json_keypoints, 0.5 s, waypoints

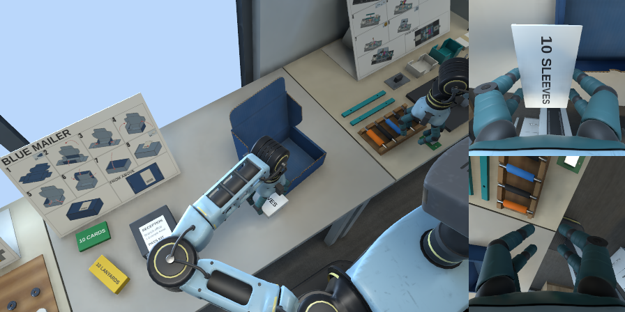R 313 -338 941, 1 1 -100, -94 -35 -1, 34, tips 19 -25 131, 19 25 131, -19 25 131, -19 -25 131. L 389 121 897, -1 1 -100, 14 -99 -1, 69, tips 18 42 131, 19 -43 131, -19 -44 131, -19 42 131. Base. Camera 77 353 1752, 48 -22 -85, -51 -86 -6
{"right": {"points": [311.7, -339.2, 1061.4, 338.4, -328.9, 941.7, 287.4, -348.0, 941.1], "thumb": [18.5, -25.4, 131.2], "index": [18.6, 25.3, 131.4], "middle": [-18.6, 25.4, 130.8], "ring": [-18.6, -24.7, 130.9]}, "left": {"points": [390.3, 119.8, 1016.9, 395.5, 77.0, 896.4, 382.9, 165.0, 897.4], "thumb": [18.5, 41.7, 130.7], "index": [18.6, -43.4, 131.0], "middle": [-18.6, -43.5, 131.2], "ring": [-18.6, 41.8, 131.0]}, "base": [0.0, 0.0, 0.000]}

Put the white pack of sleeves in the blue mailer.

{"right": {"points": [311.8, -339.8, 1061.3, 338.5, -329.3, 941.7, 287.4, -348.5, 941.0], "thumb": [18.5, -25.8, 131.0], "index": [18.6, 25.8, 131.4], "middle": [-18.6, 25.4, 130.7], "ring": [-18.6, -24.2, 130.9]}, "left": {"points": [456.5, 8.6, 1022.5, 461.5, -27.8, 902.5, 451.0, 45.5, 902.6], "thumb": [18.5, 25.8, 129.0], "index": [18.6, -17.4, 128.0], "middle": [-18.6, -19.2, 128.2], "ring": [-18.6, 18.8, 127.9]}, "base": [0.2, 0.1, 0.000]}
